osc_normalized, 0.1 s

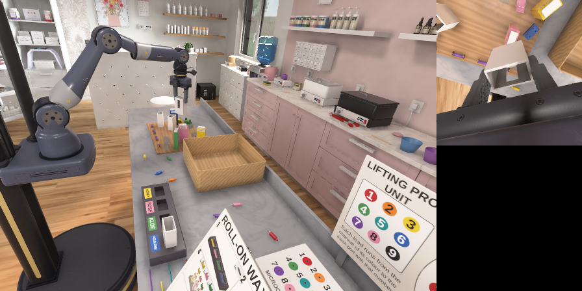R 617 156 267, 0 0 -100, 60 -80 0, 57. Base. Camera 348 -1033 645, 35 81 -47, 93 -36 7

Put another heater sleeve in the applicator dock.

[-0.048, -0.159, -0.022, 0.003, -0.001, -0.040, 0.16, 0.000, 0.000, 0.000]
